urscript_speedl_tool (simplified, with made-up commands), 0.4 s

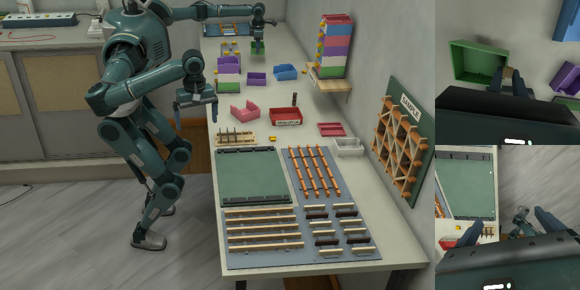R -75 714 1110, 0 100 0, -94 1 -33, 110. L 203 870 2060, 2 100 1, -3 1 -100, 21. Base. Camera 960, -1 59 81, 100 1 0

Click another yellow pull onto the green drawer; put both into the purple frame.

right: speedl(in_tool([0.000, 0.000, 0.000, 0.00, 0.00, 0.00]), a=5)
right: rq_move(0)
left: speedl(in_tool([-0.055, 0.233, -0.142, 0.02, 0.05, 0.97]), a=5)
left: rq_move(220)
set_base([0.000, 0.000, 0.000])
